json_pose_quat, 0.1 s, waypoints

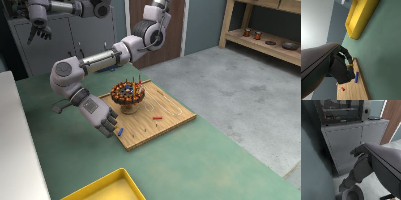R 499 -438 142, 44 -37 -82, -64 -77 0, 96, tips 15 -12 123, 26 105 124, 5 106 125, -16 106 122, -40 102 103. L 433 371 52, -51 12 -85, 0 -99 -14, 0, tips 15 -36 108, 22 -54 109, 5 -44 66, -12 -42 59, -28 -40 53. Base. Camera 614 874 556, -45 -67 -58, -83 56 0
{"right": {"position": [0.499, -0.438, 0.142], "rotation": [0.102, 0.896, -0.325, 0.284], "gripper": 0.096, "thumb": [0.015, -0.012, 0.123], "index": [0.026, 0.105, 0.124], "middle": [0.005, 0.106, 0.125], "ring": [-0.016, 0.106, 0.122], "little": [-0.040, 0.102, 0.103]}, "left": {"position": [0.433, 0.371, 0.052], "rotation": [0.068, -0.962, -0.020, 0.262], "gripper": 0.000, "thumb": [0.015, -0.036, 0.108], "index": [0.022, -0.054, 0.109], "middle": [0.005, -0.044, 0.066], "ring": [-0.012, -0.042, 0.059], "little": [-0.028, -0.040, 0.053]}, "base": [0.000, 0.000, 0.000]}

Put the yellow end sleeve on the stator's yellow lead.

{"right": {"rotation": [0.102, 0.900, -0.321, 0.278]}, "left": {"position": [0.432, 0.372, 0.062], "rotation": [0.144, -0.975, -0.055, 0.162], "thumb": [0.016, -0.038, 0.108], "index": [0.022, -0.052, 0.108]}}
